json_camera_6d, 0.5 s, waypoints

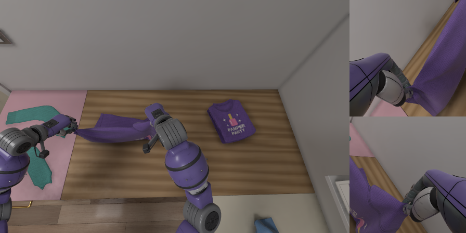R -78 17 681, -3 26 96, -48 -85 22, 0, tips 15 48 121, 20 60 126, 4 57 125, -12 51 122. L -445 59 755, -3 31 95, -46 84 -29, 0, tips 16 -47 121, 17 -59 125, 4 -54 124, -12 -51 122. Base. Camera 903, 3 -46 -89
{"right": {"position": [-0.078, 0.017, 0.681], "rotation": [-0.878, 0.455, -0.151, -0.478, -0.851, 0.216], "gripper": 0.000, "thumb": [0.015, 0.048, 0.121], "index": [0.020, 0.060, 0.126], "middle": [0.004, 0.057, 0.125], "ring": [-0.012, 0.051, 0.122]}, "left": {"position": [-0.445, 0.059, 0.755], "rotation": [0.887, 0.447, -0.120, -0.461, 0.838, -0.291], "gripper": 0.000, "thumb": [0.016, -0.047, 0.121], "index": [0.017, -0.059, 0.125], "middle": [0.004, -0.054, 0.124], "ring": [-0.012, -0.051, 0.122]}, "base": [0.000, 0.000, 0.000]}

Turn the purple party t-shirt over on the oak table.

{"right": {"position": [-0.075, 0.199, 0.735], "rotation": [-0.866, 0.470, -0.170, -0.499, -0.834, 0.236], "gripper": 0.000, "thumb": [0.019, 0.070, 0.109], "index": [0.020, 0.037, 0.116], "middle": [0.005, 0.047, 0.120], "ring": [-0.012, 0.052, 0.122]}, "left": {"position": [-0.447, 0.186, 0.792], "rotation": [0.856, 0.502, -0.121, -0.516, 0.818, -0.255], "gripper": 0.000, "thumb": [0.020, -0.069, 0.109], "index": [0.019, -0.038, 0.116], "middle": [0.005, -0.048, 0.121], "ring": [-0.012, -0.051, 0.122]}, "base": [0.000, 0.000, 0.000]}
